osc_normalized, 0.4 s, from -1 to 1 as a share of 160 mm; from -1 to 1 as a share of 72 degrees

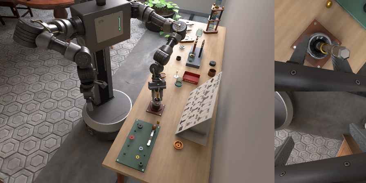R 458 -358 961, 0 0 -100, 83 -56 0, 110. L 590 46 819, 43 -26 -86, -52 -85 0, 43. Base. Camera 1163 -645 1764, -53 47 -70, 64 77 3

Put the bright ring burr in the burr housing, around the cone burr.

[0.000, 0.000, 0.000, 0.000, 0.000, 0.000, -1.00, -0.006, 0.005, 0.018, 0.000, 0.000, 0.000, 0.04, 0.000, 0.000, 0.000]
